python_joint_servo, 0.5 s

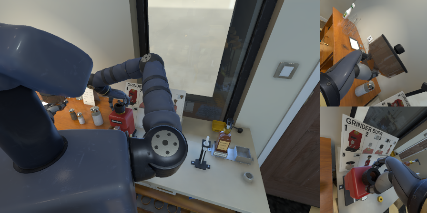R joints 108 9 -119 82 87 -95 138, 583 -99 239, 1 0 -100, 34 -94 0, 65, tips 16 7 125, 24 87 126, 6 87 126, -10 40 66, -21 39 60. L joints 16 39 -30 124 -18 -48 147, 589 173 303, 75 -66 -4, -66 -75 4, 18, tips 18 -38 124, 24 -80 129, 3 -63 127, -13 -113 120, -31 -111 98. Torso joints 708. Base. Camera -162 -162 763, 78 -18 -59, -23 -97 0
right.servo_j([1.887, 0.155, -2.078, 1.426, 1.516, -1.656, 2.403])
right.gripper.move(0.065)
right.move_thumb(0.016, 0.007, 0.125)
right.move_index(0.024, 0.087, 0.126)
right.move_middle(0.006, 0.087, 0.126)
right.move_ring(-0.010, 0.040, 0.066)
right.move_little(-0.021, 0.039, 0.060)
left.servo_j([0.281, 0.674, -0.520, 2.163, -0.323, -0.845, 2.566])
left.gripper.move(0.018)
left.move_thumb(0.018, -0.038, 0.124)
left.move_index(0.024, -0.080, 0.129)
left.move_middle(0.003, -0.063, 0.127)
left.move_ring(-0.013, -0.113, 0.120)
left.move_little(-0.031, -0.111, 0.098)
torso.move(0.708)
base.move(0.000, 0.000, 0.000)

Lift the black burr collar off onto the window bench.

right.servo_j([1.833, 0.073, -2.068, 1.210, 1.676, -1.796, 2.610])
right.move_thumb(0.015, 0.007, 0.125)
right.move_middle(0.006, 0.087, 0.125)
left.servo_j([0.281, 0.675, -0.520, 2.162, -0.322, -0.843, 2.565])
left.gripper.move(0.003)
left.move_thumb(0.021, -0.057, 0.118)
left.move_index(0.022, -0.069, 0.128)
left.move_middle(0.003, -0.059, 0.126)
left.move_ring(-0.014, -0.113, 0.120)
left.move_little(-0.031, -0.112, 0.097)
